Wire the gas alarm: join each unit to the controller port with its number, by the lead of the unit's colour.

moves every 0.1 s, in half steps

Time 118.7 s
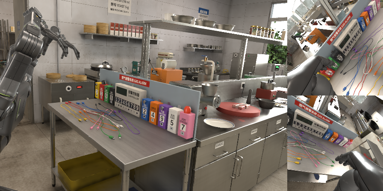C513 R374516573500600500596500526096t515488623i521606624m504606625r487607622l472604602e374505500 L358528689500600500404500474096t515512623i521394624m504394625r487393622l472396602e287539670

R500498497 L500498497
R498492496 L498492496
R494480495501500498500e492482501 L495478496501500498500e489478494
R491462495e489464501 L494458495e482456491
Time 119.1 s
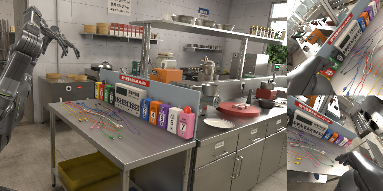C513 R374514573500600500596500526096t515488623i521606624m504606625r487607622l472604602e373504500 L358526689500600500403500474096t515512623i521394624m504394625r487393622l472396602e287537670

R491444495e488450503 L491440495e479436489
R494438495e491450505 L494436495e484430488
R500444497e492452507 L498442496e486434489
R503448500e494454505 L504448498e487438490
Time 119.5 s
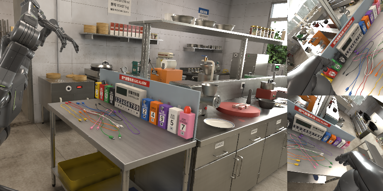C513 R372503572501600500596499526096t515488623i521606624m504606625r487607622l472604602e371495500 L356515688501600500404501474096t515512623i521394624m504394625r487393622l472396602e283524667

R506454499e495456504 L504454498e488444496
R504456498e496456502 L504456501e489446494
R504454498e496456502 L504454498e491444495
R504454498e498456503 L504454498e492444494
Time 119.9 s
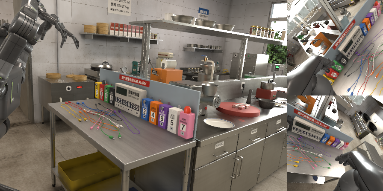C513 R373494572501600500596499526096t515488623i521606624m504606625r487607622l472604602e371486500 L357506689500600500403501474096t515512623i521394624m504394625r487393622l472396602e281513666

R507460498e500458503 L506460499500500500500e491448498
R508474499499500502500e506466499 L507474500e493462502
R508490499 L507490500499500502500
hold
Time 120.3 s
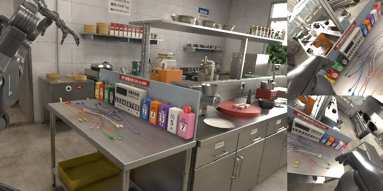C513 R374490573500600500596500526096t515488623i521606624m504606625r487607622l472604602e371480500 L357502689500600500403500474096t515512623i521394624m504394625r487393622l472396602e280505666

L504500498
hold
hold
hold
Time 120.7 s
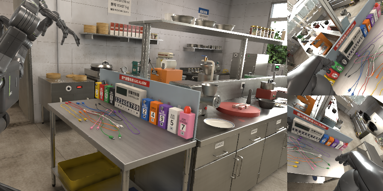C513 R374490573500600500596500526096t515488623i521606624m504606625r487607622l472604602e371480500 L358502689500600500404500474096t515512623i521394624m504394625r487393622l472396602e280505666

Li499500500m500504500
Li498500500m500524497r500516501l500505502
Li496500500m501550480r500543492l502529507
Li495500500m502553456r502561465l506557491
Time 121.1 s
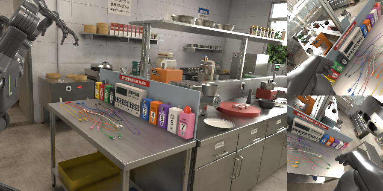C513 R374490573500600500596500526096t515488623i521606624m504606625r487607622l472604602e371480500 L358502689500600500403500474088t515512623i519395624m504424620r487415621l472407607e280505666

Lm502532458r503546448l507557463
Lm501511476l504530455
Lr501503482l500506469
Lm500501495l500500491
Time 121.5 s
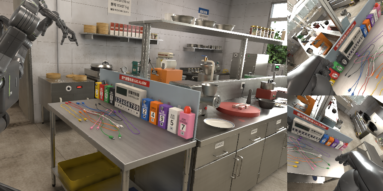C513 R374490573500600500596500526096t515488623i521606624m504606625r487607622l472604602e371480500 L358502689500600500404500474071t515512623i515396624m506457578r490461570l478461562e280505666

Lr500499496l501499496
Ri499500500m500496500
Ri497500500m500476497r500484501l500495502 Lr500500498l501500498
Ri496500500m501450480r500456492l502471507 Lr500500499l500500499
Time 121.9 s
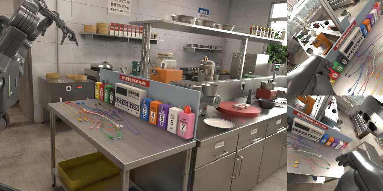C513 R374490573500600500596500526094t515488623i519606624m504588624r487595623l472600604e371480500 L358502689500600500404500474071t515512623i515396624m506457575r490460566l479461560e280505666

Ri495500500m502447456r502439465l506443491
Rm502468458r503455448l507443463
Rm501489476l504470455
Rl500494469
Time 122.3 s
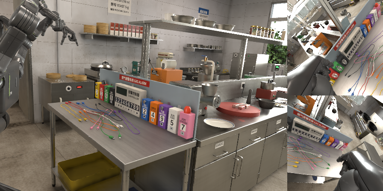C513 R374490573500600500596500526072t515488623i515605624m506544579r490540571l478538567e371480500 L358502689500600500404500474071t515512623i515396624m506457575r490460566l479461559e280505666

Rm500499495l500500491
Rr500501496l501501496
hold
Rr500500498l501500498
Rr500500499l500500499
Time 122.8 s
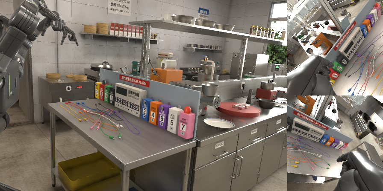C513 R374490573500600500596500526072t515488623i515605624m506543575r490540566l479539559e371480500 L358502689500600500404500474071t515512623i515396624m506457575r490460566l479461559e280505666

hold
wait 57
R516520499503496502500t500504501i500490502e511506486 L504520505t500496501i500504501
R529542502508492506500t500510501i500484501e523512467 L509546515498498499500t500490501i500510501
R550570503513486510500t500511501i500485496e537522445 L516580525498496499500t500488501i500511500
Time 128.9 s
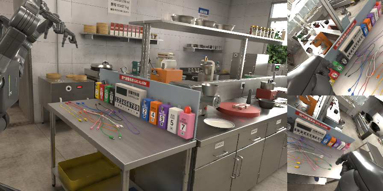C513 R376494573499600502596501529061t515493624i515595625m506543575r490540566l479539559e373481497 L358506690500600500404500473063t515507624i515402626m506457575r490460566l479461559e280508667

R562586508514482511500t500511500i500488490e554538443 L521600531496494499500t500487500i500508499
R571600506516480512500t500510495i501489484e571558446 L522614537496494499500t500488500i500509499
R572604508517480513500t500512487i501490487e578574454 L522616537496494499500t500488500i500512500
R570604508517480513500t500512483i501490493e580590461 L521616539497494498500t500487500i500513500
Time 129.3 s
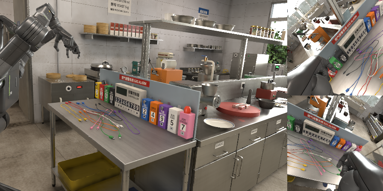C513 R388511575490599511591505541037t516509619i516577609m506543575r490540566l479539559e385491486 L362526697501600497405500470040t515491624i515416625m506457575r490460566l479461559e278523674

R570602508517480513500t500509488i501490499 L520616536497494498500t500489500i500512500
R568600507519480512500t501511494i501495500 L519616537497494498500t500490500i500512500
R570602508519480512500t502510498i501495500 L519616537497494500500t500491500i500511500
R568604507516478512500t501509500i500498500 L519616537497494500500t500491500
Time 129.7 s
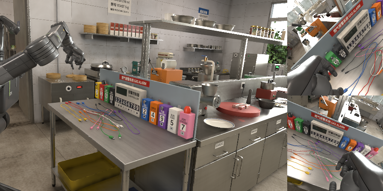C513 R402534578478595521583507555016t517524607i517568608m506543574r490540566l479539559e398509479 L366552705502600494406500466017t515476624i515433625m506457574r490460566l479461559e280542678

R570602508516478512500t500505498i501491497m500500498r500500499l500500499 L519614537498494499500t500491500i500505500
R568602507516480512500t499496500i500498500m500500499r499500500l500500501 L519614537497494498500t500495499i500507499
R570602508519480512500t500499500m500500501r499500500l500500501e526596480 L519614537497494498500t502476491i504526490m500500497r500499498l500500498e511574496
R568604507519480512500t501502500m500500501r500500501e519594485 L518616536496494499500t500499500i500502500m500499500r500499500l500500501
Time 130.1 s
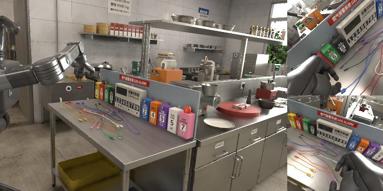C513 R415553580467591527574507567014t517525607i518565608m506543574r489540566l478539560e405529475 L370574713504600491407500462000t516461621i517450621m506457573r490460565l479461558e283559679

R570602508519480512500t501504500r501500500e515592491 L518616536498494499500t502483494i503514494m500500499r500500499l500500499
R567604508517480513500t501508497i502491496m500500499r500500499l501500499 L516616538498494499500t499508503i498489504m500500501r500500501l500500501
R568604510517480513500t502518492i504482490m500500497r500500497l501500497 L518616539497494498500t499508503m500500501
R567604511517480513500t500500501i500502501m500500501r499500500l501500500 L519612537497494498500i498490503
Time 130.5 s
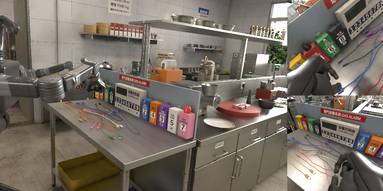C513 R427573583455584531564505577000t519538602i522553602m506543572r490540565l479539558e408547475 L373596720505599489409500458004t515467624i516440626m506456574r490459566l478461559e284568677

R568602510517480511500r500500501l500500501 L519608535497494498500i499496500
R567602508517480511500 L514590528t500501500
R564596509517480511500 L510564520498496499500
R551580506514484508500i499501500 L504532511
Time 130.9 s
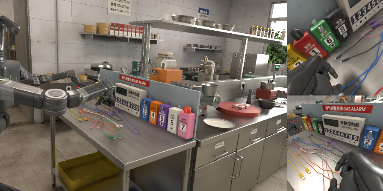C513 R438590585446577533554502584009t518530606i518565608m506543575r490540566l479539560e408563484 L376612725506599488410500456007t515469624i515438625m506456574r490459566l478461560e290576676

R538558504511488506500t500499500
R520530500
hold
hold
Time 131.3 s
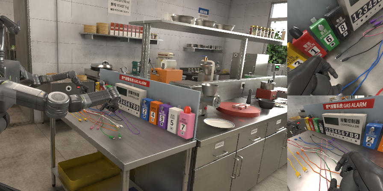C513 R443598585442574534550500587010t518529606i518565608m506543575r490540566l479539560e407568491 L376614726506599488410500456007t515469624i515438625m506456574r490459566l478461560e290577675

hold
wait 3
R498496496 L498494496
hold
R498496496
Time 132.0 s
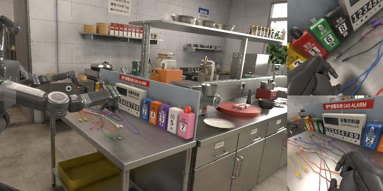C513 R443598585442574534550500587010t518529606i518565608m506543575r490540566l479539560e407568491 L376613726506599488410500456007t515469624i515438625m506456574r490459566l478461560e290576675

R497496498
hold
hold
B501498500
B505493500
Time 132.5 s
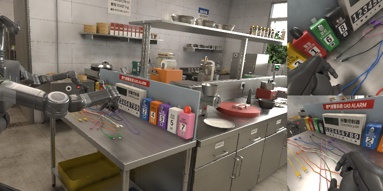C513 R443597585442574533550500587010t518529606i518565608m506543575r490540566l479539560e407568491 L376613726506599488410500456007t515469624i515438625m506456574r490459566l478461560e290576675

B510486499
L502494494 B516479499
B522471498
B527464498
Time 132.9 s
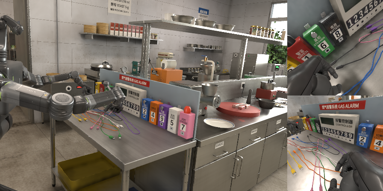C513 R451597579442574534550500587010t518529606i518565608m506543575r490540566l479539560e415568484 L384613719506599488410500456007t515469624i515438625m506456574r490459566l478461560e298576669

B531458498
B534453498
B537449498
B540445498
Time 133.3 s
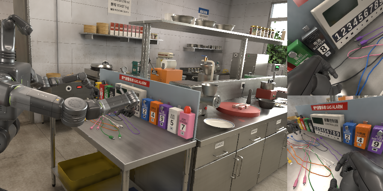C513 R472597561442574534551500586010t518529606i518565608m506543575r490540566l479539560e433568469 L407613702506599488410500457007t515469624i515438625m506456574r490459566l478461560e317576655

B542443497
B543441497
B543441497
B544440498
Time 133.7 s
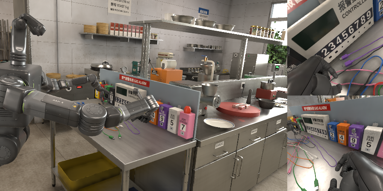C513 R496597541443574535551500586010t518529606i518565608m506543575r490540566l479539560e455568450 L432613682506599487410500457007t515469624i515438625m506456574r490459566l478461560e342576636

B543442497
B540446497
B537449497
B534454498
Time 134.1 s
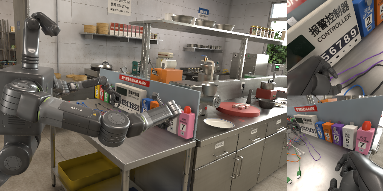C513 R518598522443574535552500585010t518529606i518565608m506543575r490540566l479539560e477568430 L455613664506599488409500458007t515469624i515438625m506456574r490459566l478461560e365576618

B530459498
B526465499
B521470499
B516478499
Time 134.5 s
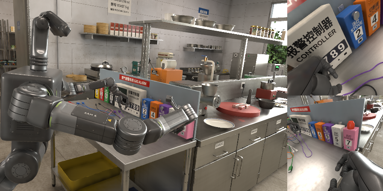C513 R532598510443574535552500585010t518529606i518565608m506543575r490540566l479539560e491568418 L469613652506599488409500458007t515469624i515438625m506456574r490459566l478461560e380576606

B510485499
B505493500
hold
hold
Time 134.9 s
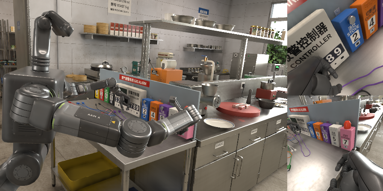C513 R534597508443574535552500585010t518529606i518565608m506543575r490540566l479539560e495568414 L471613650506599488409500458007t515469624i515438625m506456574r490459566l478461560e383576603

hold
hold
hold
hold
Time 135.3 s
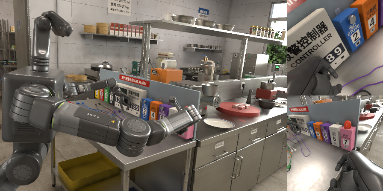C513 R534597508443574535552500585010t518529606i518565608m506543575r490540566l479539560e495568415 L471613650506599487409500458007t515469624i515438625m506456574r490459566l478461560e383576603

hold
hold
L500520500
L502542501
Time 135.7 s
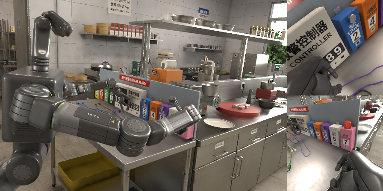C513 R534597508443574535552500585010t518529606i518565608m506543575r490540566l479539560e495568415 L471615651506599487409500458007t515469624i515438625m506456574r490459566l478461560e384577603

L502562501
L502560501
L500550500
L498536499
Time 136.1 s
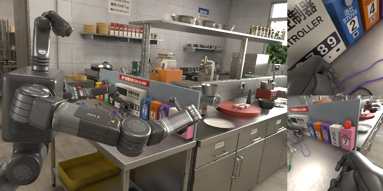C513 R534597508443574535552500585010t518529606i518565608m506543575r490540566l479539560e495568415 L472626651506599487409500458007t515469624i515438625m506456574r490459566l478461560e385582601

L497518498
hold
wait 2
L500504497t500498500i500501500
Lt500496500i500504500
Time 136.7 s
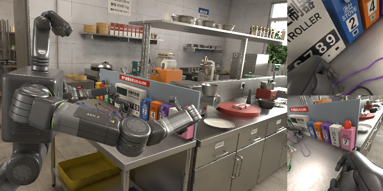C513 R534597508443574535552500585010t518529606i518565608m506543575r490540566l479539560e495568415 L472627651506599488409500458006t515468624i515438625m506456574r490459566l478461560e386583600

hold
Lt500495500i500504500
Lt500495500i501504500
Lt500495500i501504501
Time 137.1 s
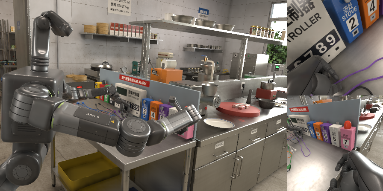C513 R534597508443574535552500585010t518529606i518565608m506543575r490540566l479539560e495568415 L472627651506599488409500458000t515465625i516443625m506456574r490459566l478461560e386583600

Lt500494499i501504500
Lt500494500i501506500
Lt500496499i500503499
Lt501491497i501508497m500500499r500500499l501500499
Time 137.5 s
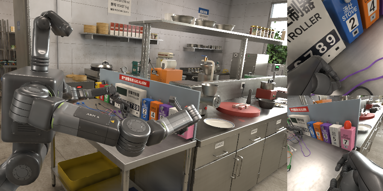C513 R534597508443574535552500585010t518529606i518565608m506543575r490540566l479539560e495568415 L472627651506599488409500458000t515460625i517448625m506456574r490459566l478461560e386583600

Lt502482493i503518493m500500497r500500497l501500497
Lt503473487i505526487
L499504494t503472487i505526486m500500497r500500497l500500497
L505500481i505526486m500500497r500500497
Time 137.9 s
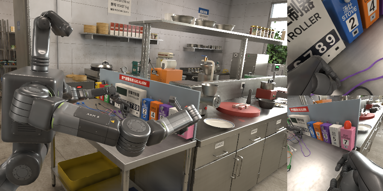C513 R534597508443574535552500585010t518529606i518565608m506543575r490540566l479539560e495568415 L472628651506599488409500458000t515459624i517450625m506456571r490460562l479461556e386583600

L512496464498498499500m500500497l501499498
L520496445m500500497r500500497l501499498
L522496436m500500497l500499498
L521498430t504476489i504523488m500500497r500499497l500500498
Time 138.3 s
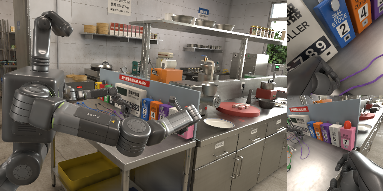C513 R534597508443574535552500585010t518529606i518565608m506543575r490540566l479539560e495568415 L475627642506599487410500457000t514458624i517450625m506456567r491460559l479460553e383584600

L521498430t503480491i503520490m500500497l500500498
L522498429t502487496i502513495m500500497r499499498l500499498
L522498431t503487495r499499498
L522500431t502488496i501512495m500499498
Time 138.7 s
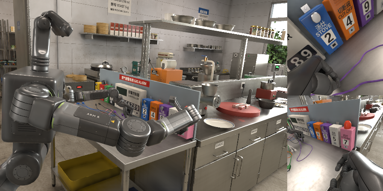C513 R534597508443574535552500585010t518529606i518565608m506543575r490540566l479539560e495568415 L479627630507599487410500457000t514459624i518450625m506456563r490458557l479459551e381585599

L521500433t502484494i502516493r500498499
L520500437t503481492i503519491
L516500447t504478491i504521490
L510500467t504476489i504524488
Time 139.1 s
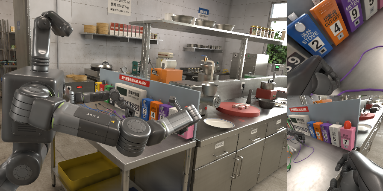C513 R534597508443574535552500585010t518529606i518565608m506543575r490540566l479539560e495568415 L484627618507599487410500457000t513458624i517450625m506455562r490457556l478459551e382588597

L502498484t504473487i504526486
Lt505472487i505527486
hold
Li505527485
Lt506472487i505528485
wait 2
Lt506476489i504524488m500500501r500500501
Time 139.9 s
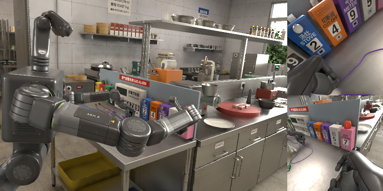C513 R534597508443574535552500585010t518529606i518565608m506543575r490540566l479539560e495568415 L484627617506599487409500457000t511457624i517451625m506455562r490457556l478459551e382588597

Lt505492496i501508496m500501505r500501502l500501501
Lt504510500i499489500m500503508r500501505l501502505
Lt504516500i498482500m500501507r500502505l501502508
Lt503517501i498480500m500500506
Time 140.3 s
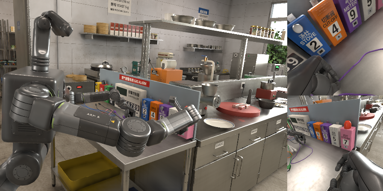C513 R534597508443574535552500585010t518529606i518565608m506543575r490540566l479539560e495568415 L484628617506599487409500457000t515465623i517442625m506457570r490458561l479461556e382588597

Lt500512501i498488500m500499504r500500502
Lt500508501r500500502
Li500501501r500500502l500500501
Lm500500501r500500502
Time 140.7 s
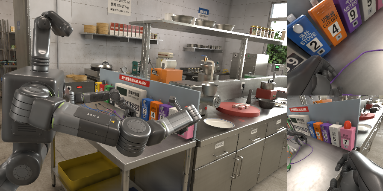C513 R534597508443574535552500585010t518529606i518565608m506543575r490540566l479539560e495568415 L484627617506599487409500457017t516475624i515430625m506456574r490459563l479461559e382588597

Lt499502500r500500502
L498496503i500502500
L495490514t500492499i501510498m500500499r500501501l500500499
L492470517t501480495i502519494m500500497r500500498l500500497
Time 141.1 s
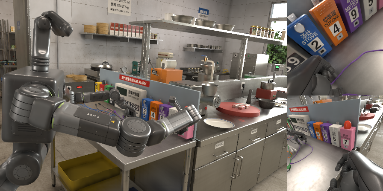C513 R534597508443574535552500585010t518529606i518565608m506543575r490540566l479539560e495568415 L483627618506599487409500457015t515476624i516435625m506457574r490459565l479461560e382588597

L495440514t503471491i504526490r500500497l501500497
L495422506t500505501i499491502m500500501r500500501l500500501
L498426503t499514504l500500502
L497448500i498485504
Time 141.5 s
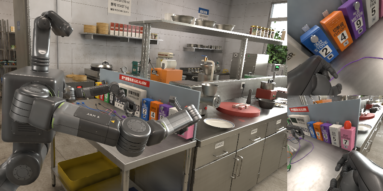C513 R534597508443574535552500585010t518529606i518565608m506543575r490540566l479539560e495568415 L483615621506599487410500457010t515471624i516436625m506457574r490459566l479461559e382582600

hold
hold
hold
hold
R507502475498508499500t500498500i500502500 L508494476497506500500t500499500i500501500
